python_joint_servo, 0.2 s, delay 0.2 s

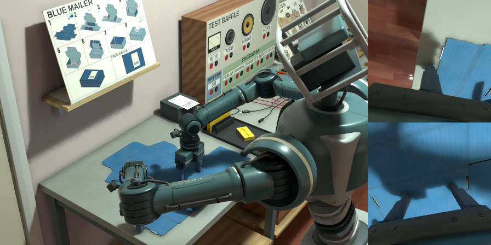R joints 83 14 -107 75 88 -70 62, 499 -46 815, 0 0 -100, 1 -100 0, 90. L joints 82 51 -106 96 84 -68 47, 456 260 817, -1 -3 -100, 1 -100 3, 0. Torso joints 394. Base. Camera -376 1104 1858, 53 -68 -50, -79 -61 -1
right.servo_j([1.445, 0.246, -1.872, 1.310, 1.532, -1.220, 1.083])
right.gripper.move(0.090)
left.servo_j([1.428, 0.895, -1.842, 1.684, 1.461, -1.186, 0.825])
left.gripper.move(0.000)
torso.move(0.394)
base.move(0.000, 0.000, 0.000)

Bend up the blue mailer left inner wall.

right.servo_j([1.413, 0.229, -1.886, 1.280, 1.529, -1.204, 1.070])
left.servo_j([1.414, 0.882, -1.842, 1.662, 1.458, -1.176, 0.820])
torso.move(0.393)
